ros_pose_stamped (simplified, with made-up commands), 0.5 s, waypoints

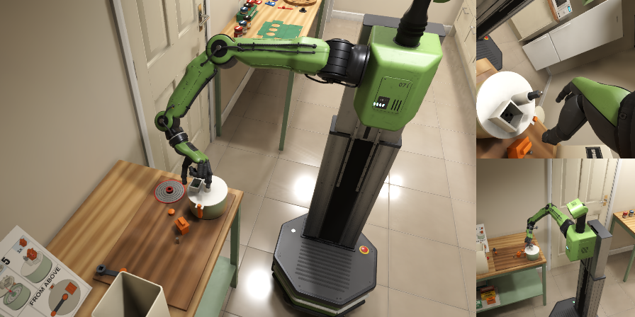R 342 -519 184, 53 13 -84, 1 99 16, 46, tips 15 5 125, 15 90 126, 6 44 74, -10 40 66. Base. Camera 1040 -165 1035, -69 -21 -69, -31 95 2
pose: {position: {x: 0.3416, y: -0.5189, z: 0.1837}, orientation: {x: 0.028, y: 0.958, z: 0.075, w: 0.277}}
gripper: {position: 0.0463}
thumb: {thumb_x: 0.0153, thumb_y: 0.0053, thumb_z: 0.1247}
index: {index_x: 0.0154, index_y: 0.0898, index_z: 0.1256}
middle: {middle_x: 0.0061, middle_y: 0.0435, middle_z: 0.0745}
ring: {ring_x: -0.0099, ring_y: 0.0399, ring_z: 0.0662}
base: {forward: 0.0000, left: 0.0000, turn_left: 0.000}

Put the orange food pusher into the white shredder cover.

pose: {position: {x: 0.4235, y: -0.5466, z: 0.2037}, orientation: {x: 0.247, y: 0.943, z: -0.007, w: 0.224}}
gripper: {position: 0.0429}
thumb: {thumb_x: 0.0148, thumb_y: 0.0067, thumb_z: 0.1245}
index: {index_x: 0.0145, index_y: 0.0868, index_z: 0.1256}
middle: {middle_x: 0.0061, middle_y: 0.0435, middle_z: 0.0746}
ring: {ring_x: -0.0099, ring_y: 0.0403, ring_z: 0.0663}
